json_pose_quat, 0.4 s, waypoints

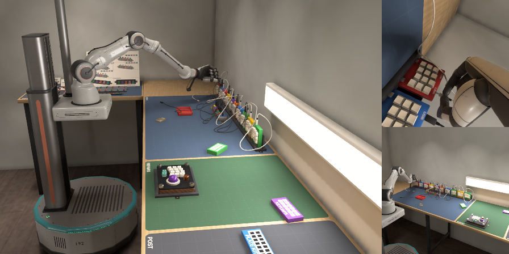R 931 360 130, 95 -22 -24, 22 97 0, 0, tips 25 54 155, 26 76 157, 9 64 88, -14 61 79, -32 60 72. Base. Camera 420 -1954 659, 12 93 -35, 99 -12 1
{"arm": {"position": [0.931, 0.360, 0.130], "rotation": [0.615, 0.090, 0.781, -0.068], "gripper": 0.000, "thumb": [0.025, 0.054, 0.155], "index": [0.026, 0.076, 0.157], "middle": [0.009, 0.064, 0.088], "ring": [-0.014, 0.061, 0.079], "little": [-0.032, 0.060, 0.072]}, "base": [0.000, 0.000, 0.000]}

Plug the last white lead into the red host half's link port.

{"arm": {"position": [0.931, 0.361, 0.124], "rotation": [0.614, 0.090, 0.782, -0.067], "thumb": [0.031, 0.084, 0.135], "index": [0.032, 0.050, 0.138], "ring": [-0.015, 0.061, 0.078], "little": [-0.031, 0.060, 0.072]}}
